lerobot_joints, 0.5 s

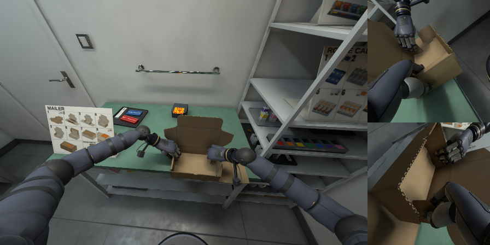R joints 32 44 -53 108 49 -46 -41, 525 -123 842, 50 -7 -86, 16 99 1, 0, tips 16 40 123, 20 53 126, 5 50 124, -12 49 120, -26 48 109. L joints 50 41 -68 87 100 -57 -62, 499 107 840, 0 -13 -99, 0 99 -13, 4, tips 16 -52 123, 21 -71 125, 4 -72 124, -12 -72 121, -27 -75 110. Torso joints 723. Base. Head 5 42. Camera 133 8 1442, 74 6 -67, 9 -100 0
{"right_j1.pos": 32.0, "right_j2.pos": 43.7, "right_j3.pos": -53.4, "right_j4.pos": 107.7, "right_j5.pos": 48.6, "right_j6.pos": -45.6, "right_j7.pos": -40.6, "right_grip.pos": 0, "right_thumb_x.pos": 15.6, "right_thumb_y.pos": 39.7, "right_thumb_z.pos": 122.6, "right_index_x.pos": 19.6, "right_index_y.pos": 52.9, "right_index_z.pos": 125.9, "right_middle_x.pos": 4.7, "right_middle_y.pos": 50.1, "right_middle_z.pos": 123.6, "right_ring_x.pos": -11.8, "right_ring_y.pos": 48.9, "right_ring_z.pos": 119.7, "right_little_x.pos": -26.2, "right_little_y.pos": 47.5, "right_little_z.pos": 108.5, "left_j1.pos": 50.5, "left_j2.pos": 41.2, "left_j3.pos": -67.5, "left_j4.pos": 87.5, "left_j5.pos": 100.3, "left_j6.pos": -57.0, "left_j7.pos": -62.0, "left_grip.pos": 4, "left_thumb_x.pos": 16.1, "left_thumb_y.pos": -52.5, "left_thumb_z.pos": 122.6, "left_index_x.pos": 20.9, "left_index_y.pos": -71.1, "left_index_z.pos": 124.7, "left_middle_x.pos": 4.3, "left_middle_y.pos": -72.3, "left_middle_z.pos": 123.7, "left_ring_x.pos": -12.1, "left_ring_y.pos": -72.4, "left_ring_z.pos": 121.4, "left_little_x.pos": -27.1, "left_little_y.pos": -74.6, "left_little_z.pos": 109.5, "t1.pos": 723.2, "forward.pos": 0.0, "left.pos": 0.0, "turn_left.pos": 0.0, "pan.pos": 4.9, "tilt.pos": 41.8}

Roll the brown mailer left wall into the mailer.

{"right_j1.pos": 32.0, "right_j2.pos": 43.4, "right_j3.pos": -53.6, "right_j4.pos": 107.3, "right_j5.pos": 48.9, "right_j6.pos": -45.6, "right_j7.pos": -40.9, "right_grip.pos": 8, "right_thumb_x.pos": 15.1, "right_thumb_y.pos": 33.0, "right_thumb_z.pos": 123.0, "right_index_x.pos": 19.1, "right_index_y.pos": 61.7, "right_index_z.pos": 126.3, "right_middle_x.pos": 4.7, "right_middle_y.pos": 56.9, "right_middle_z.pos": 124.1, "right_ring_x.pos": -11.7, "right_ring_y.pos": 55.9, "right_ring_z.pos": 119.7, "right_little_x.pos": -26.7, "right_little_y.pos": 54.2, "right_little_z.pos": 108.5, "left_j1.pos": 50.5, "left_j2.pos": 41.1, "left_j3.pos": -67.5, "left_j4.pos": 87.7, "left_j5.pos": 100.5, "left_j6.pos": -56.6, "left_j7.pos": -61.9, "left_grip.pos": 0, "left_thumb_x.pos": 16.0, "left_thumb_y.pos": -71.5, "left_thumb_z.pos": 112.7, "left_index_x.pos": 20.4, "left_index_y.pos": -61.1, "left_index_z.pos": 122.6, "left_middle_x.pos": 4.3, "left_middle_y.pos": -68.9, "left_middle_z.pos": 122.8, "left_ring_x.pos": -11.8, "left_ring_y.pos": -68.4, "left_ring_z.pos": 120.6, "left_little_x.pos": -27.5, "left_little_y.pos": -73.6, "left_little_z.pos": 109.9, "t1.pos": 723.2, "forward.pos": 0.0, "left.pos": 0.0, "turn_left.pos": 0.0, "pan.pos": 4.9, "tilt.pos": 41.8}
